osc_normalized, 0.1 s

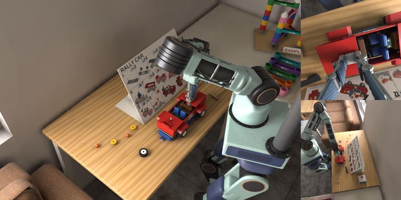R 270 -163 120, 0 0 -100, 40 92 0, 23. Base. Camera 192 845 1138, 18 -66 -73, -96 -28 1

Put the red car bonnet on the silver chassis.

[0.000, -0.002, -0.021, 0.000, 0.000, 0.000, 0.75, 0.000, 0.000, 0.000]
